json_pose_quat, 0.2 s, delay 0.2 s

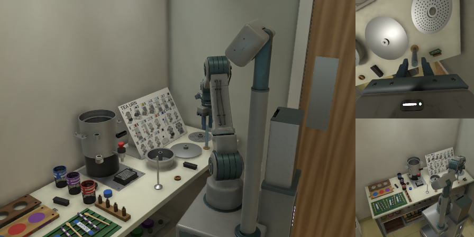R 307 -444 128, 0 0 -100, -42 -91 0, 35. Base. Camera -273 1097 842, 41 -83 -38, -90 -44 -1
{"arm": {"position": [0.307, -0.444, 0.128], "rotation": [0.001, 0.976, -0.218, 0.000], "gripper": 0.035}, "base": [0.000, 0.000, 0.000]}

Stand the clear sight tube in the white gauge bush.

{"arm": {"position": [0.308, -0.444, 0.128], "gripper": 0.010}, "base": [0.000, 0.000, -0.001]}
